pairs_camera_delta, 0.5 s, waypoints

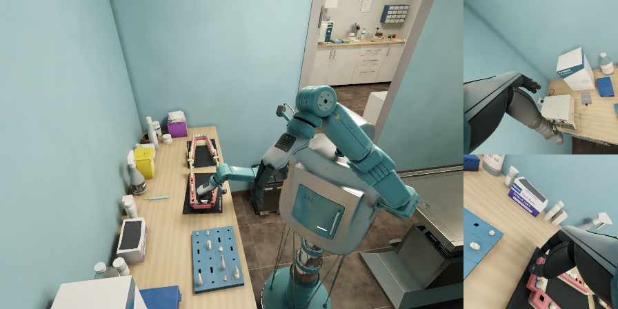R -144 256 1325, -1 81 58, -100 0 -2, 10, tips 15 29 125, 15 65 125, 6 43 73. L 96 76 604, -5 84 54, 68 -36 63, 96, tips 15 12 123, 21 -106 124, 4 -106 125. Base. Camera 1108, -1 -81 -58

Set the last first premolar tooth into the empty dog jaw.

R: position x=-33 y=+96 z=-85 rotation rx=+0.4 ry=-6.1 rz=-5.1 grip=-1 thumb thumb_x=+0 thumb_y=-1 thumb_z=+0 index index_x=+0 index_y=-1 index_z=+0 middle middle_x=+0 middle_y=+0 middle_z=+0 | L: position x=+0 y=+0 z=+0 | base forward=+0 left=+0 turn_left=+0.0
